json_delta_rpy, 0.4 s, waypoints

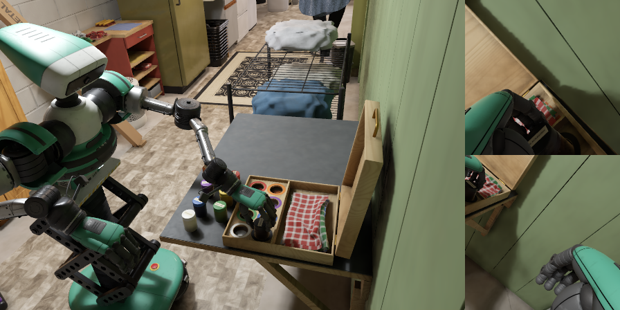R 426 -374 200, 14 2 -99, 99 9 14, 35, tips 15 22 124, 21 71 125, 4 72 125, -13 72 122, -27 73 109. L 684 -69 62, 31 -6 -95, -92 23 -32, 39, tips 14 -14 124, 21 -69 125, 4 -68 125, -12 -63 122, -28 -66 110. Base. Camera 881 -825 837, -28 79 -55, 96 28 -8

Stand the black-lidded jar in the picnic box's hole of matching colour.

{"right": {"position": {"x": -0.3, "y": 0.1, "z": -0.1}, "thumb": {"thumb_x": 0.1, "thumb_y": -0.2, "thumb_z": 0.0}, "index": {"index_x": 0.0, "index_y": 0.1, "index_z": 0.0}, "ring": {"ring_x": 0.1, "ring_y": -0.6, "ring_z": -0.1}, "little": {"little_x": 0.1, "little_y": -0.4, "little_z": 0.0}}, "left": {"position": {"x": 0.0, "y": 0.0, "z": -6.3}, "grip": 0.25, "thumb": {"thumb_x": 2.0, "thumb_y": -14.0, "thumb_z": -2.0}, "index": {"index_x": 0.0, "index_y": 7.0, "index_z": -1.0}, "middle": {"middle_x": -0.2, "middle_y": 3.8, "middle_z": -1.1}, "ring": {"ring_x": 0.0, "ring_y": 0.1, "ring_z": 0.0}, "little": {"little_x": 0.0, "little_y": 0.1, "little_z": 0.0}}, "base": {"forward": -0.1, "left": -0.1, "turn_left": 0.0}}
